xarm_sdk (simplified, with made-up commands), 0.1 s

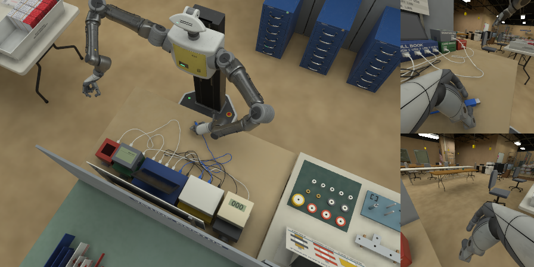R 555 -462 222, 46 26 -85, 50 -87 0, 10, tips 17 32 122, 18 70 123, 7 47 80, -11 43 71. L 363 147 10, -39 -52 -77, -80 60 0, 12, tips 16 -31 122, 18 -71 124, 7 -47 80, -11 -44 71. Base. Camera 1135 671 1838, -36 -23 -90, -45 89 -5
right.set_servo_cartesian([555.1, -461.9, 222.4, 179.9, -32.1, 29.9])
right.set_gripper_position(81)
right.move_thumb(16.6, 32.1, 122.3)
right.move_index(17.9, 69.7, 123.4)
right.move_middle(7.1, 46.7, 79.6)
right.move_ring(-10.6, 43.2, 71.0)
left.set_servo_cartesian([363.4, 147.4, 9.5, 180.0, -40.1, -126.8])
left.set_gripper_position(100)
left.move_thumb(16.4, -30.9, 122.4)
left.move_index(18.1, -71.2, 123.6)
left.move_middle(6.9, -47.4, 80.0)
left.move_ring(-10.7, -43.6, 71.1)
base.move(0.0, 0.0, 0.0)

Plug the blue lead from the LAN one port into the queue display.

right.set_servo_cartesian([555.1, -462.0, 222.3, 179.9, -32.1, 29.9])
right.set_gripper_position(80)
right.move_thumb(16.8, 32.0, 122.3)
right.move_index(17.6, 69.4, 123.3)
right.move_middle(7.1, 46.8, 79.8)
right.move_ring(-10.4, 43.1, 70.3)
left.set_servo_cartesian([362.2, 147.1, 4.0, 180.0, -40.0, -126.3])
left.set_gripper_position(101)
left.move_thumb(16.8, -30.7, 122.6)
left.move_index(18.0, -71.1, 123.5)
left.move_middle(6.9, -47.5, 79.6)
left.move_ring(-10.7, -43.4, 70.4)
base.move(-0.1, 0.0, 0.0)
